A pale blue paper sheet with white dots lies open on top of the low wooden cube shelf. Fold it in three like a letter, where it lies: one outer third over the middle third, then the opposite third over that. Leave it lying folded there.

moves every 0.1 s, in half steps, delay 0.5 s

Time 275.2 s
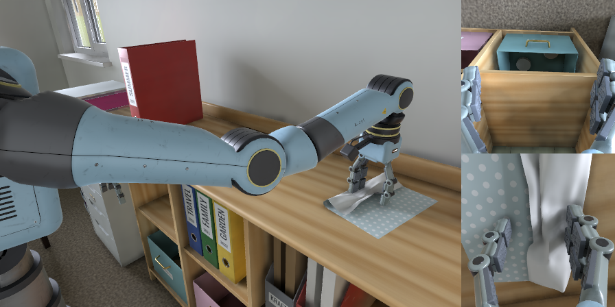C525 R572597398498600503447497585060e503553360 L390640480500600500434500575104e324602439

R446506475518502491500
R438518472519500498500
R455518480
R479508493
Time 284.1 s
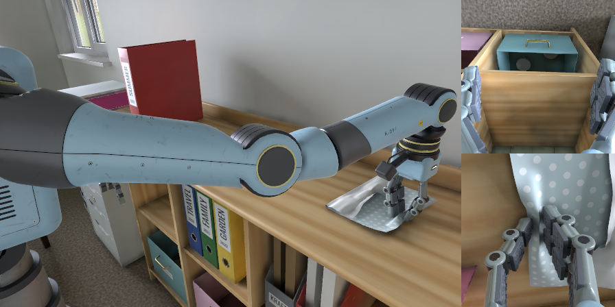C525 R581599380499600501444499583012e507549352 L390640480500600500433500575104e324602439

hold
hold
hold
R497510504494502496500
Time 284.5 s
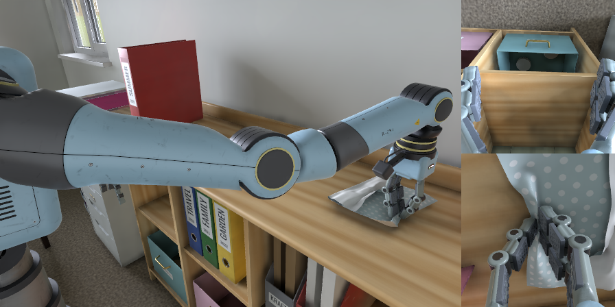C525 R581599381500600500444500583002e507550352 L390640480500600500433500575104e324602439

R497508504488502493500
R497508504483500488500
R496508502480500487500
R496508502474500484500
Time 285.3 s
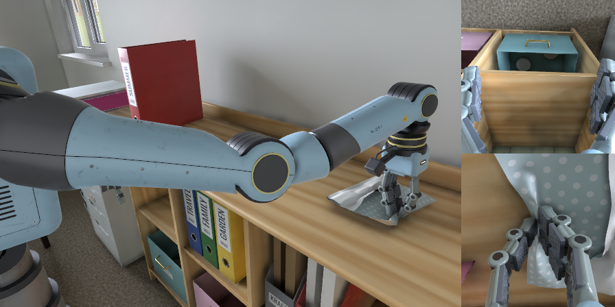C525 R580599382506600492445510583002e505553354 L390640480500600500433500575104e324602439

R496510502465500479500
R496510502465502479500
R498512501465502479500
R498512501465500477500
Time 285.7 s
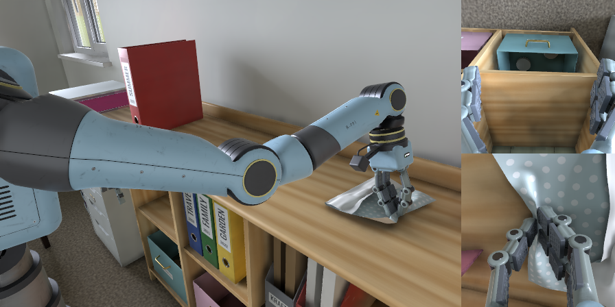C525 R580598382519594472448534578002e501557359 L390640480500600500433500575104e324602439

R497512499468500480510
R500508496478500486508
R503502492489500496522
R506494488
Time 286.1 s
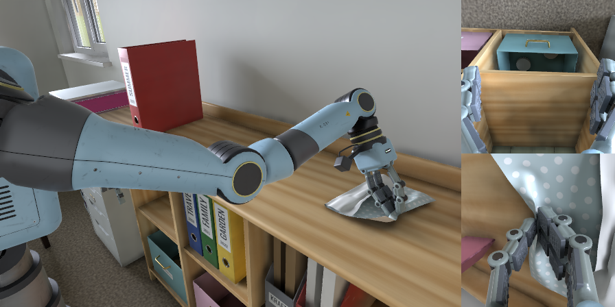C525 R579598383532581452455558568003e496561366 L390640480500600500433500575104e324602439

R506486488503500501519
R506482488513500509500
R506478488524500517509
R509466487532500520500
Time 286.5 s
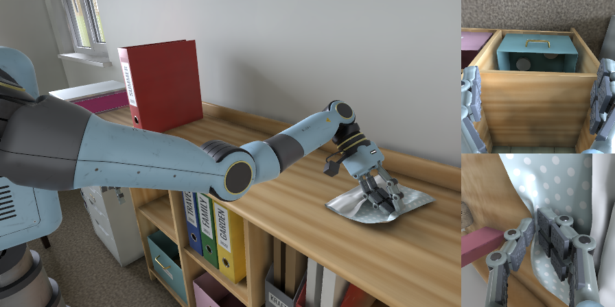C525 R579598383541567438463574556009e492563371 L390640480500600500433500575104e324602439

R509462487535500521514
R510460484534500524500
R508462485534500524522
R502464499533500522500
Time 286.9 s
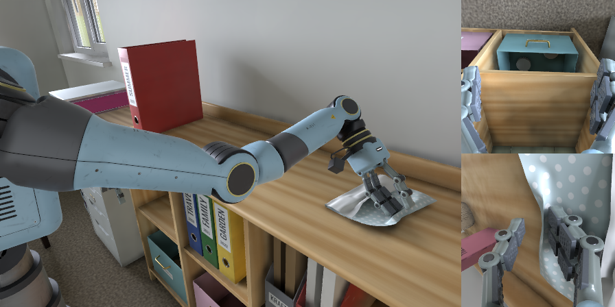C525 R580595381538572442460570559032e493563370 L390640480500600500433500575104e324602439

R493472517533500522526
R485488525534500524500
R485504525535500521523
R485526520532500520500
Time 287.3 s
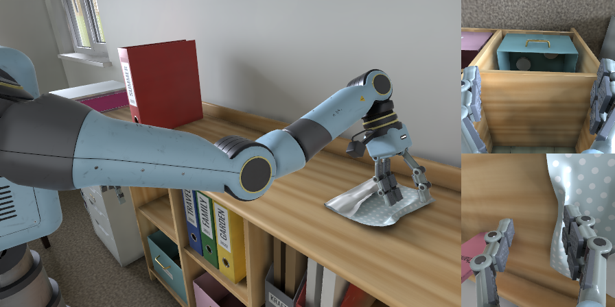C525 R582588379526588460451548573053e499558363 L390640480500600500433500575104e324602439

R487540520527500518500
R490532511517500512500
hold
R498500501
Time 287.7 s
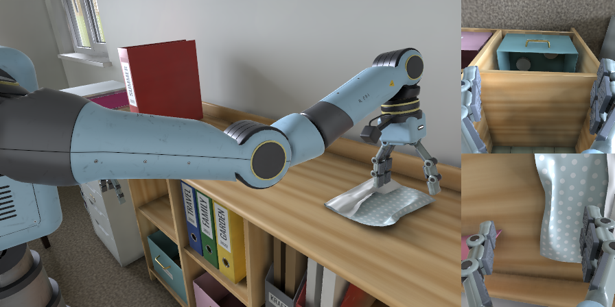C525 R581584382512598482446522581085e505550359 L390640480500600500433500575104e324602439

hold
hold
R488518497500500500488
R476534496503500501483
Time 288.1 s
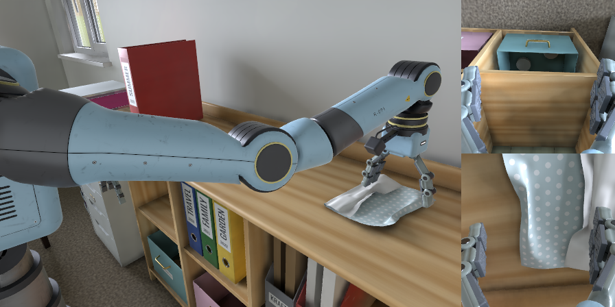C525 R579590385502600497445503583098e506549355 L390640480500600500433500575104e324602439

R477544498
R490536503501500502494
R495530504
R495522504500500500492
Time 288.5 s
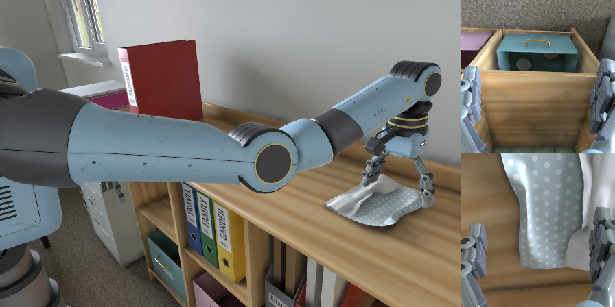C525 R579590385502600497445503583098e506549355 L390640480500600500433500575104e324602439

R495512504
R495504507500500500490
R493504508
R493504508497500499495
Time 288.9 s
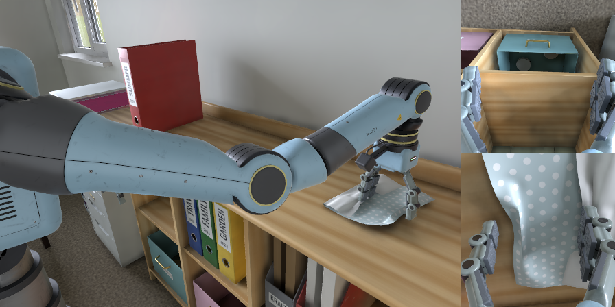C525 R575598385501600498445502583080e504557353 L390640480500600500433500575104e324602439

R495504507
R495504504
hold
hold
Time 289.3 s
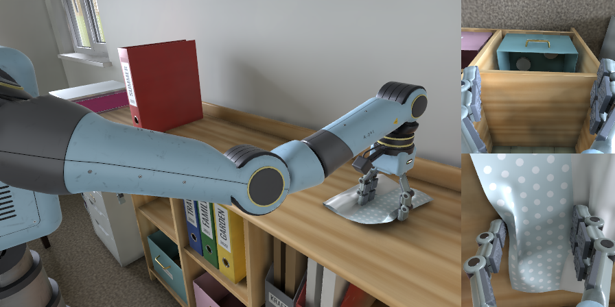C525 R574599387501600499445501583065e503558353 L390640480500600500433500575104e324602439

hold
R496504502496500497495
R495504504494500496490
R495500507485500492500
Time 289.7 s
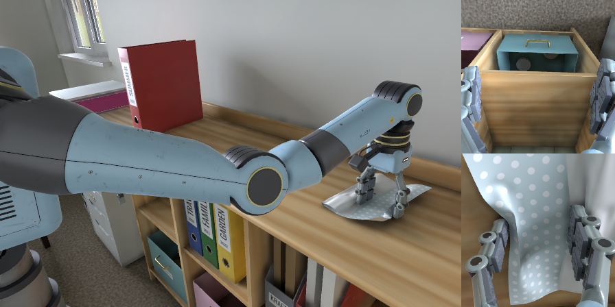C525 R573599388501600498445502583062e503558354 L390640480500600500433500575104e324602439

R495500507477500484493
R495498507471500481500
R495500507471500481500
R495502504480500487500
hold
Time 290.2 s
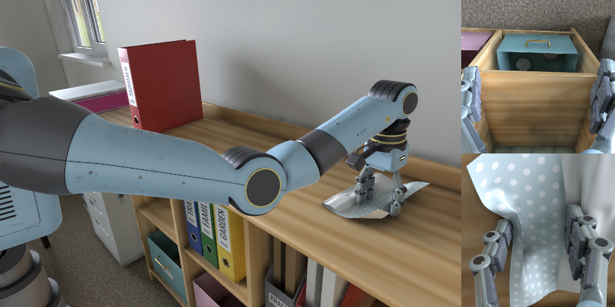C525 R573599389503600496445505583053e502559355 L390640480500600500433500575104e324602439

R499506498
hold
hold
R504506494501500502509
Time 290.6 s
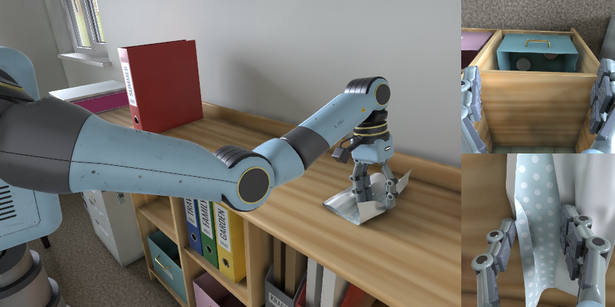C525 R572597390514597479446526580047e498561361 L390640480500600500434500575104e324602439

R506506488505500506516
R508502485514500511500
R506498486523498516500
R498486483523498516500
R487474482521500512500
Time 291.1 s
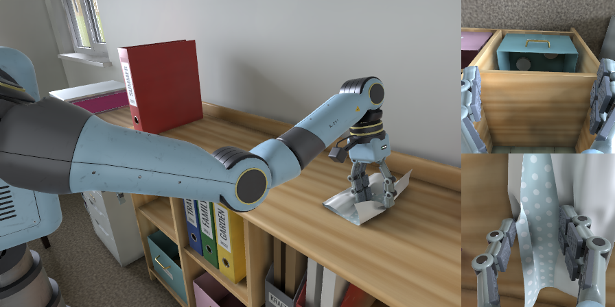C525 R572597390516596478447527580047e497562362 L390640480500600500433500575104e324602439

R473478480521500499500
R466486476522498485500
R473496480514498487500
R487498491
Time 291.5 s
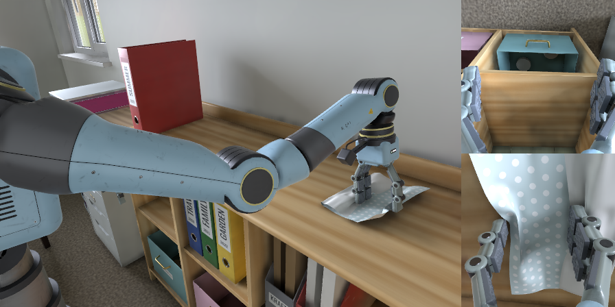C525 R573597388509599486445516582064e500560358 L390640480500600500433500575104e324602439

hold
R500500500
hold
hold
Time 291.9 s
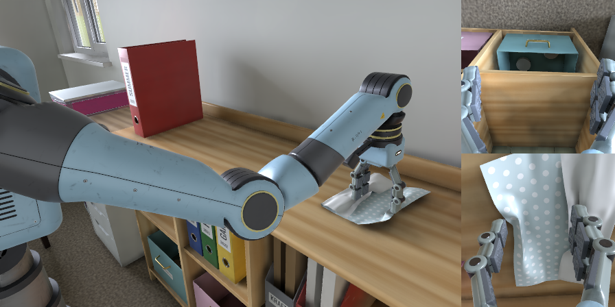C525 R569594384509600502444504583064e500568347 L390640480500600500433500575104e324602439

R503502492498498501513
R506506486497496504514
R506516486496496506500
R501528493498498510500
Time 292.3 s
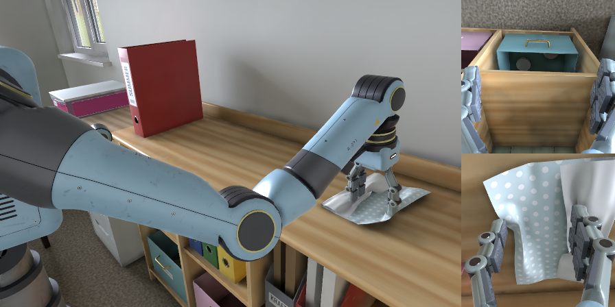C525 R567594383512599504444503583064e499570344 L390640480500600500433500575104e324602439

R497530499
R496524502500500504491
R495512504500500500500
R495504507500500500483
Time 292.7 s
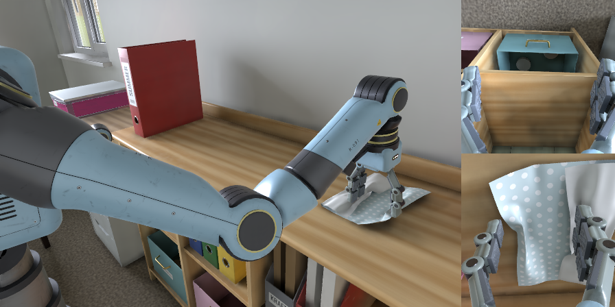C525 R568594382510599503443503582077e499570343 L390640480500600500433500575104e324602439

R493504508
R495506507499500498490
R494504510
R494504510496502497490
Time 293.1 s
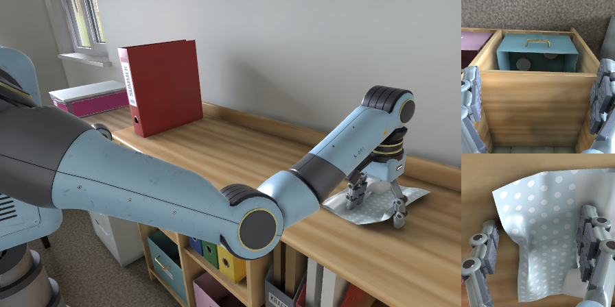C525 R568599381506600502442501582078e499569344 L390640480500600500433500575104e324602439

R494504510
R493504508496500495500
hold
hold
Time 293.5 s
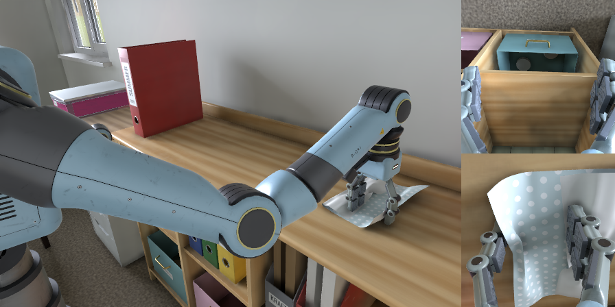C525 R567599383505600503442501582056e499570345 L390640480500600500433500575104e324602439

hold
hold
R501500497491500495505
R503498496484500490514
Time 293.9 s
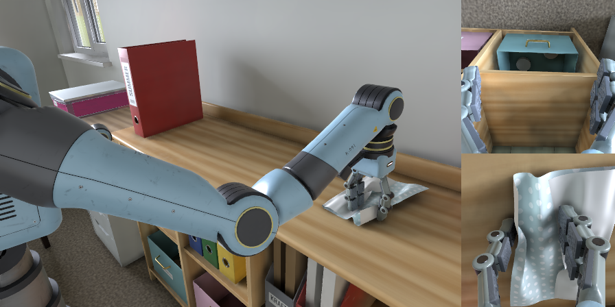C525 R566599385507600501443503582046e498571346 L390640480500600500433500575104e324602439

R504498494486500489500
R505496491493500495509
R510488489504500500500
R517480490512500506500
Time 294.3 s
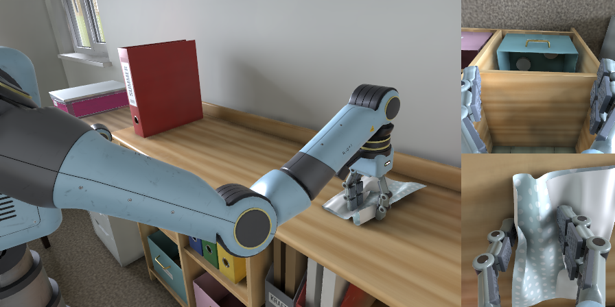C525 R565599385507600501442504582045e497571346 L390640480500600500433500575104e324602439

R524478495509502514500
R528482502502502519500
R520488506500500513500
hold
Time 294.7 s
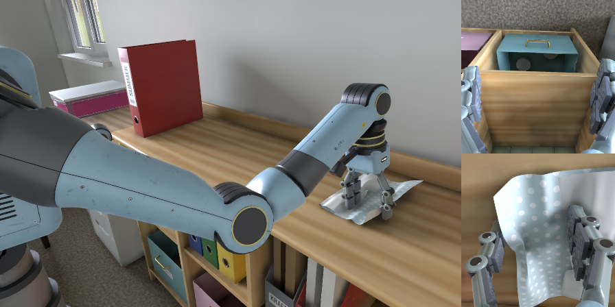C525 R566598384512599493443513581066e496572349 L390640480500600500433500575104e324602439

hold
hold
hold
R495496507501494497513
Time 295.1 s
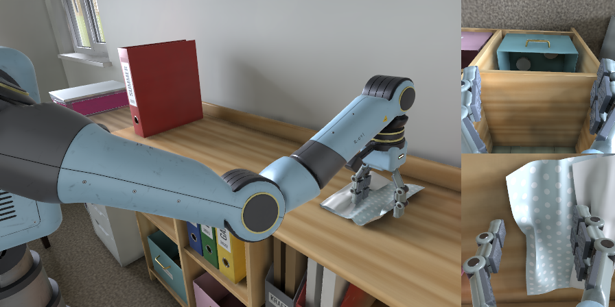C525 R570595383504600498443504582068e502564349 L390640480500600500433500575104e324602439

R488494517501488497525
R482496522503490496500
R481500520503496496525
R482508518
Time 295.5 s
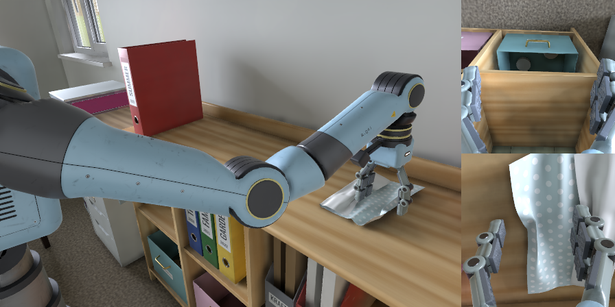C525 R571594383502600498442503582068e503561350 L390640480500600500433500575104e324602439

R484514517
R490526511501500502500
R495530504
R498530501500500500500
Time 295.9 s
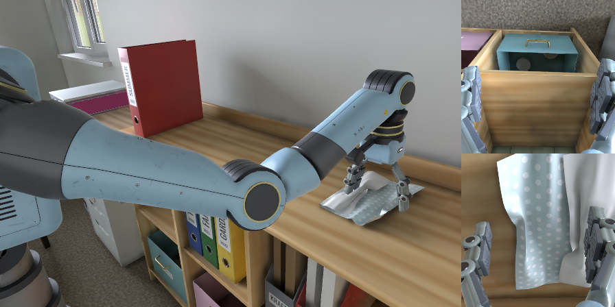C525 R569593386504600499438503578097e501563351 L390640480500600500433500575104e324602439

R498524501497500499494
R497512504
R495502504497500499488
R495498507492500493500
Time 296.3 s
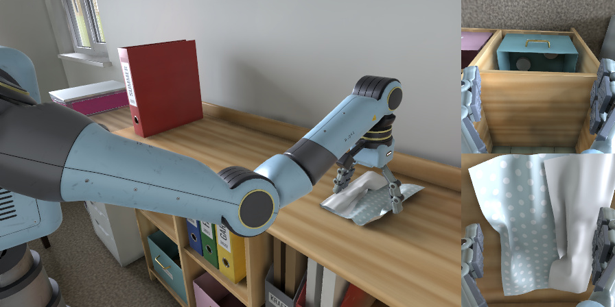C525 R567597389504600500438503578103e499566352 L390640480500600500433500575104e324602439

R493492508485500487483
R491490509481500485500
R495492507481500485490
R494494505482500486494
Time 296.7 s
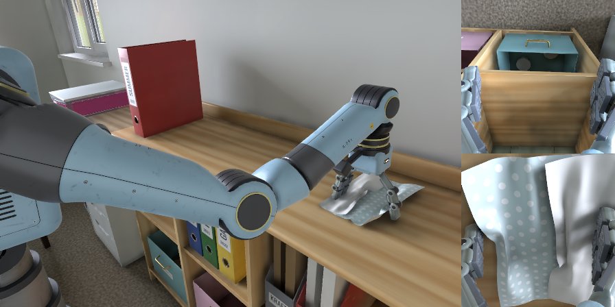C525 R566600390504600499438503578103e498568352 L390640480500600500433500575104e324602439

R494496505485500487500
R495500504
hold
R500504500497500499500
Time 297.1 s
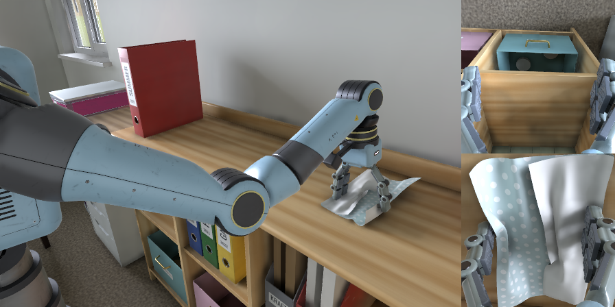C525 R565598392511599491438515577085e496569356 L390640480500600500433500575104e324602439

hold
hold
hold
R499502498497500499493
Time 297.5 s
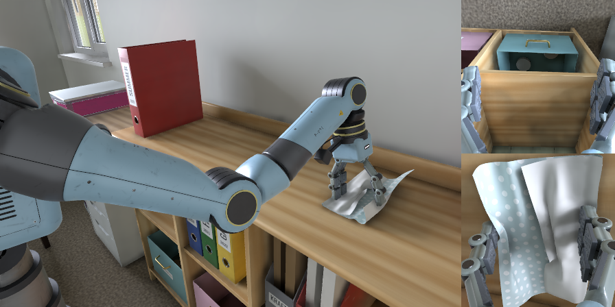C525 R564597393518597483440524576080e493571360 L390640480500600500434500575104e324602439

R497502504491502495500
R493502508485502492490
R490502511481502489490
R492502511479500488490
R492504511480500487490
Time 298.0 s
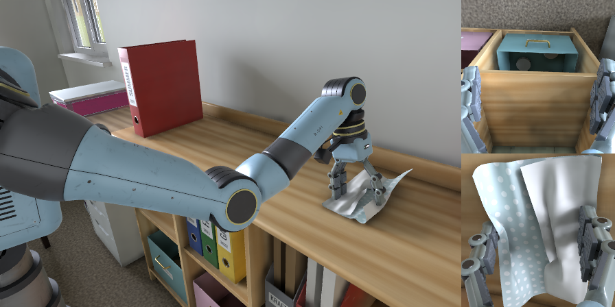C525 R564597393517597483439524576080e493570360 L390640480500600500433500575104e324602439

R490506511483500488490
R491508509487502491490
R493508508490502494500
hold
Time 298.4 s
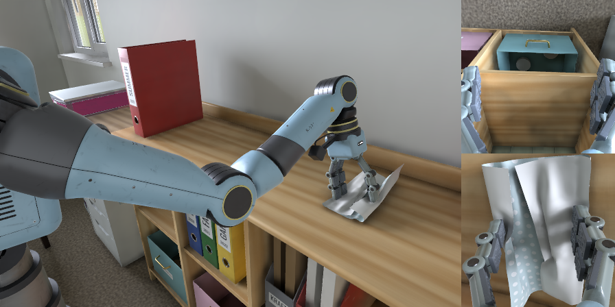C525 R562596395521595475441532574066e491570364 L390640480500600500433500575104e324602439

hold
hold
R498508501504500503492
R496510502508500507490
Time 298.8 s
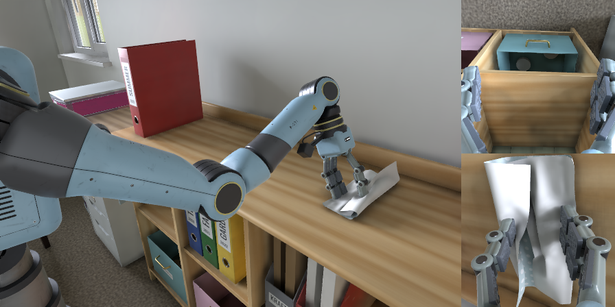C525 R560596397527590466444544570046e486571370 L390640480500600500433500575104e324602439

R498510501514500511500
R499508498519500515496
R499508498522500518500
R499508498521500516500
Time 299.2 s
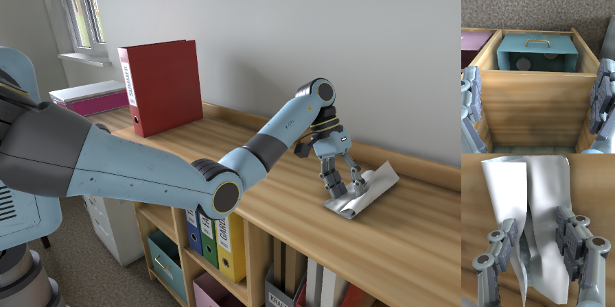C525 R560596398528589464445546570045e485572371 L390640480500600500433500575104e324602439

R499508498514498511500
hold
hold
hold
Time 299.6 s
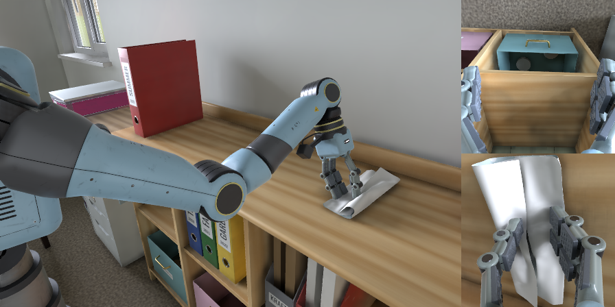C525 R559597399522593472442536573031e488571368 L390640480500600500433500575104e324602439

hold
R499500498490502494505
R501498497480502485510
R500496500473500482500
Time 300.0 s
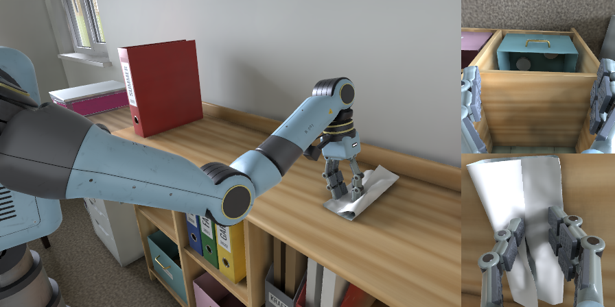C525 R559598398515597482439524576031e491570365 L390640480500600500433500575104e324602439

R501496497473500482517
R505494493479500484500
R507494488486500489522
R512496483497500499500
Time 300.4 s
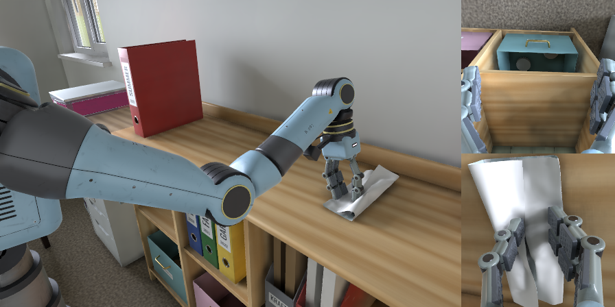C525 R559598398516597480440526576031e490571365 L390640480500600500433500575104e324602439

R515502480511500508516
R517506476521500516500
R516512479528498522505
R515508486526496521500
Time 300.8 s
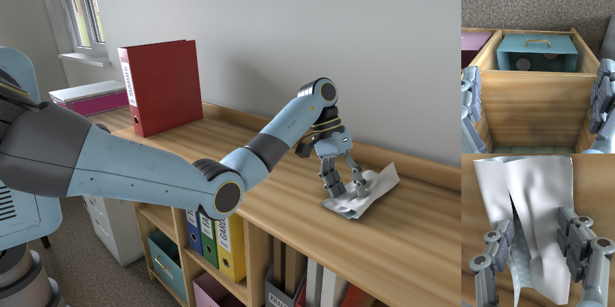C525 R560596398528589465444545570055e486572371 L390640480500600500433500575104e324602439

R513502494519494517500
R513494498515492513500
R512490501515490513503
R520488510518494514500
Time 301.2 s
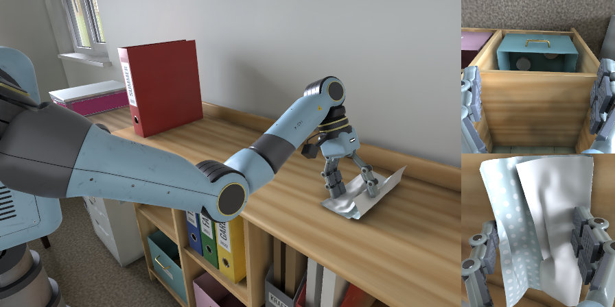C525 R562596395524592469443539572080e489571367 L390640480500600500433500575104e324602439

R525490519518498514500
R519490517511500510500
hold
hold
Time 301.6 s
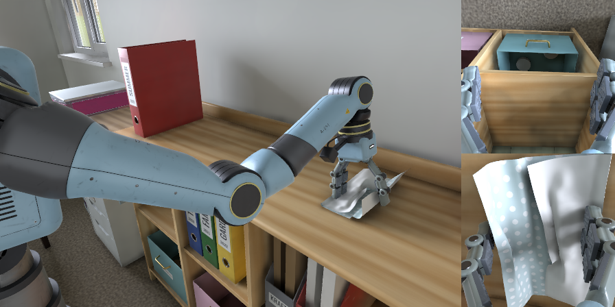C525 R565597393513598484436520574086e495567360 L390640480500600500433500575104e324602439

hold
hold
R505508511503500501500
R512516521504500503500
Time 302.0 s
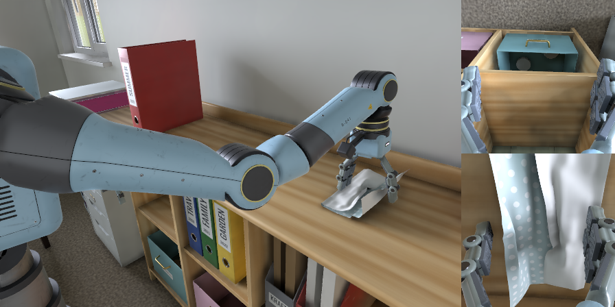C525 R569595396504600495433507574089e500559360 L390640480500600500433500575104e324602439

R514520524
R510520517502500499497
R504518509
R500512504499500498492
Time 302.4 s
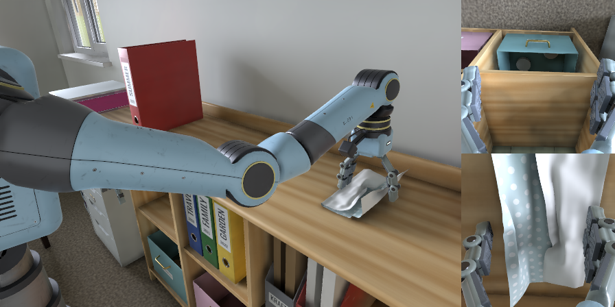C525 R569595396504600495433506574089e500558360 L390640480500600500433500575104e324602439

R495506504
R495506504496500497493
R494506505
R494506505496500497494
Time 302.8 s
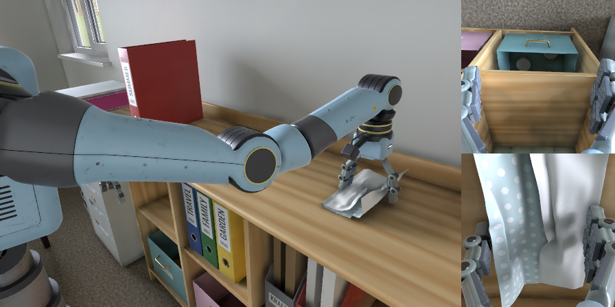C525 R571598400502600497433504574088e501553363 L390640480500600500433500575104e324602439

R494504505494500496500
R494502505489500492495
R493500508484500485500
R492498506480500481494
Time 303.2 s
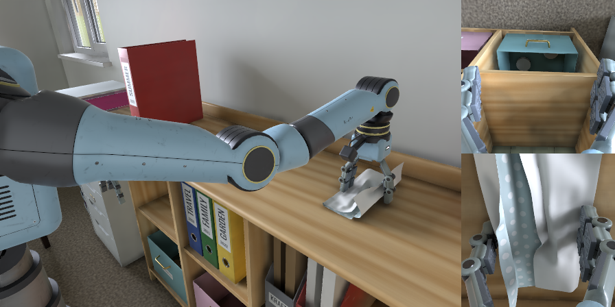C525 R571599401503600497433505574076e501554364 L390640480500600500433500575104e324602439

R491498509480500481500
R492500506481502485500
R495504504489500490500
hold
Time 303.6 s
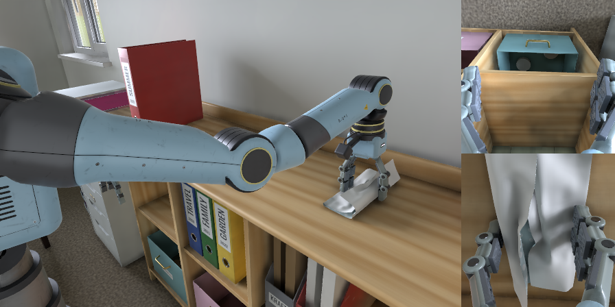C525 R570598402506600494433509574066e499555365 L390640480500600500433500575104e324602439

R499506498497500499500
hold
hold
R498506501500500500494
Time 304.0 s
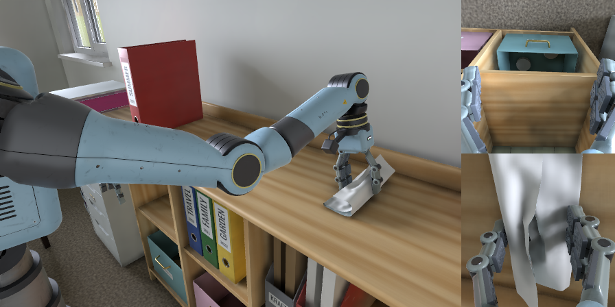C525 R568597404517597482435525572060e495559370 L390640480500600500433500575104e324602439

R495508504501500502490
R495510504508500507500
R498512501515500513495
R499514498520500519500
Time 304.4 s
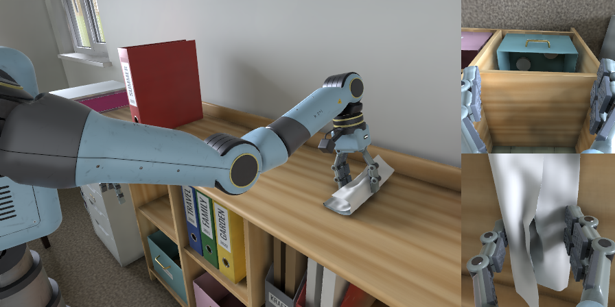C525 R568597404519596480435528571059e494559371 L390640480500600500433500575104e324602439

R499514498521500521500
R501512497519500517500
R501510497515500513500
R499508498508500507500
